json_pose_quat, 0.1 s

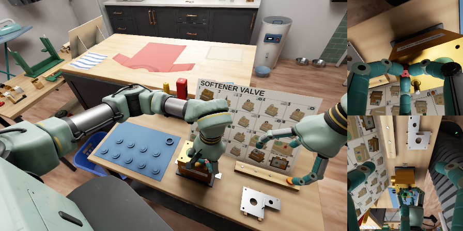R 515 -177 243, -8 27 -96, -97 20 14, 110, tips 0 -63 147, 55 31 147, -55 31 147. L 435 -2 118, 0 0 -100, -46 89 0, 10, tips 0 14 132, 11 -6 132, -11 -6 132. Base. Camera 178 -125 651, 49 49 -72, 64 -76 -8
{"right": {"position": [0.515, -0.177, 0.243], "rotation": [0.051, -0.619, 0.773, 0.131], "gripper": 0.110, "thumb": [0.000, -0.063, 0.147], "index": [0.055, 0.031, 0.147], "middle": [-0.055, 0.031, 0.147]}, "left": {"position": [0.435, -0.002, 0.118], "rotation": [0.000, -0.236, 0.972, -0.001], "gripper": 0.010, "thumb": [0.000, 0.014, 0.132], "index": [0.011, -0.006, 0.132], "middle": [-0.011, -0.006, 0.132]}, "base": [0.000, 0.000, 0.000]}

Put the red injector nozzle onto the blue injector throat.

{"right": {"rotation": [0.050, -0.619, 0.773, 0.131], "index": [0.055, 0.031, 0.146], "middle": [-0.055, 0.031, 0.146]}, "left": {"position": [0.436, -0.001, 0.111], "gripper": 0.000, "thumb": [0.000, 0.010, 0.130], "index": [0.005, -0.002, 0.128], "middle": [-0.005, -0.003, 0.128]}}
